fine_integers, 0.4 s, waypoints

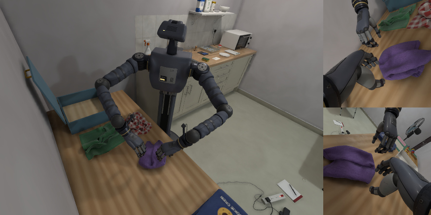R 592 -64 913, 3 10 -99, 29 95 10, 49, tips 14 15 125, 21 79 126, 4 79 125, -13 80 122, -28 82 110. L 586 97 914, 3 -11 -99, -30 95 -11, 49, tips 15 -15 124, 21 -79 125, 4 -79 125, -12 -79 121, -27 -81 109. Base. Camera 1123 121 1690, -78 -11 -62, -20 98 9
59240,-6361,91255,4624,30905,1621,4916,1439,1489,12463,2093,7903,12568,411,7908,12528,-1291,7983,12174,-2777,8178,10956,58646,9701,91449,-4788,30852,-1757,4918,1494,-1477,12429,2084,-7883,12519,407,-7906,12511,-1234,-7940,12148,-2740,-8146,10942,0,0,0

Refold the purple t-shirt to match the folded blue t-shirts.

60236,-4278,85799,1719,31149,2699,4948,1452,1464,12463,2090,7922,12570,414,7914,12524,-1289,8001,12176,-2771,8196,10953,59085,8226,86735,-2237,31056,-2764,4940,1507,-1446,12431,2081,-7902,12521,410,-7912,12507,-1231,-7958,12151,-2734,-8164,10940,-1,0,3
